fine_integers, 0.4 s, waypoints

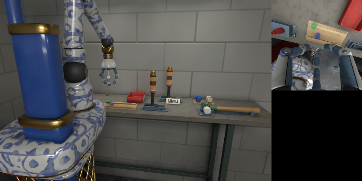R 367 -58 164, 0 0 -100, -26 -96 0, 46, tips 0 -31 146, 27 16 147, -27 16 146. Base. Camera -684 -406 431, 95 16 -28, 17 -99 -1
36723,-5790,16436,-31125,4196,-55,4582,0,-3059,14612,2672,1576,14700,-2695,1554,14632,0,0,0

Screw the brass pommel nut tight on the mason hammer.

done
